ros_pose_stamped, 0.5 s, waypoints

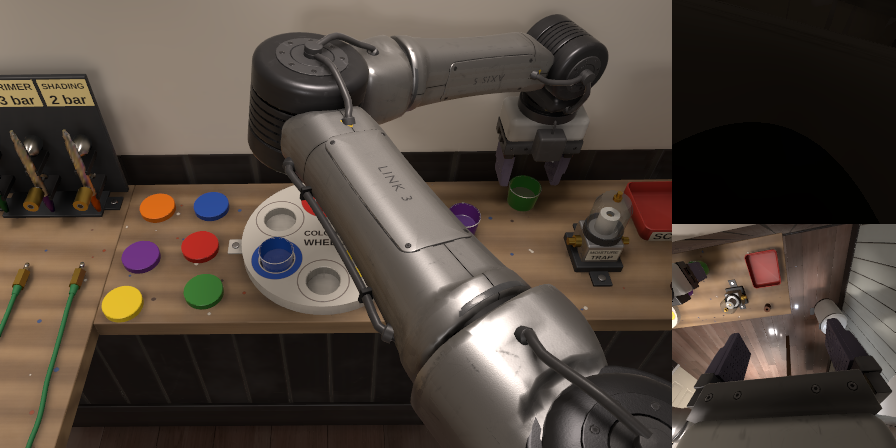R 459 -139 310, 0 0 -100, 0 -100 0, 94. L 526 106 64, 0 1 -100, -3 -100 -1, 56. Base. Camera -66 379 637, 66 -2 -75, -4 -100 -1
right_pose: {position: {x: 0.4587, y: -0.1387, z: 0.3096}, orientation: {x: -1.000, y: 0.000, z: 0.000, w: 0.000}}
right_gripper: {position: 0.0940}
left_pose: {position: {x: 0.5260, y: 0.1060, z: 0.0643}, orientation: {x: -1.000, y: 0.013, z: 0.002, w: 0.003}}
left_gripper: {position: 0.0564}
base: {forward: 0.0000, left: 0.0000, turn_left: 0.000}

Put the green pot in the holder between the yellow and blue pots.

right_pose: {position: {x: 0.4587, y: -0.1386, z: 0.3095}, orientation: {x: -1.000, y: 0.000, z: 0.000, w: 0.000}}
left_pose: {position: {x: 0.5270, y: 0.1022, z: 0.0502}, orientation: {x: -1.000, y: 0.018, z: 0.001, w: 0.001}}
